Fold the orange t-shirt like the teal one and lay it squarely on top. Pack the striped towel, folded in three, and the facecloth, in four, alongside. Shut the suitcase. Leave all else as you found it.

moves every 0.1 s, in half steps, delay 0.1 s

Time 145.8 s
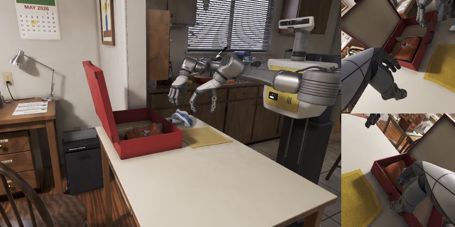C517 R520581564502600501436502423051t513517635i525584635m507585636r489585631e569537664 L545572500505600502597496476059t512487635i525411635m507411636r489411632e618529419

R529528545500516503500 L539500490499528501500
R529530545500516503500 L539500490501528501500
R528530543499516501500 L538498489501526501500
R528532540499516501500 L538498489500524503500
R526534536500518500500 L537498491500524503500
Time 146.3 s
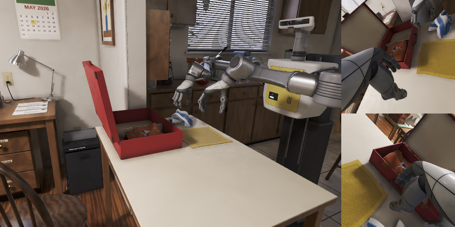C517 R527590576500600500425500434051t513517635i525584635m507585636r489585631e580535675 L555572497503600501588498453060t512487635i525411635m507411636r489411632e627530412

R526536533500518500500 L537498491500524500500e529492481
R526536530500516500500 L535500492500524500500e528490482
R525536529501514499500 L532498492499522501500
R522534526501514499500 L530498492500520503500
R520532522501514501500 L528500494501518501500
